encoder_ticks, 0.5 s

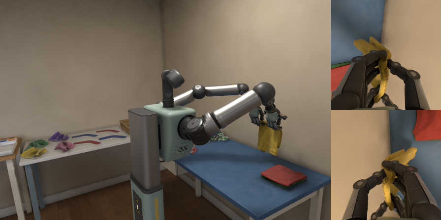R joints 127 31 -125 84 -54 6 -32, 748 -218 1131, 58 4 -82, -82 5 -58, 4, tips 0 -5 142, 23 1 142, 0 17 148, -23 9 145. L joints 114 -13 -110 45 -67 6 -27, 754 -93 1131, 57 -5 -82, 82 2 57, 5, tips 0 8 141, 23 -7 144, 0 -15 146, -23 -10 145. Torso joints 723. Base. Camera -565 -1018 1559, 50 84 -21, 86 -52 -5
3489,2397,629,3007,1431,2111,1680,4,0,-5,142,23,1,142,0,17,148,-23,9,145,3351,1903,792,2563,1284,2119,1735,5,0,8,141,23,-7,144,0,-15,146,-23,-10,145,723,0,0,2048

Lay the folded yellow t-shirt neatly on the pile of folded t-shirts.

3489,2394,630,3007,1428,2110,1686,0,0,10,133,23,0,141,0,0,141,-23,-1,141,3353,1912,794,2576,1282,2116,1737,0,0,-7,133,23,-2,142,0,-2,141,-23,-1,141,723,24,-127,2048
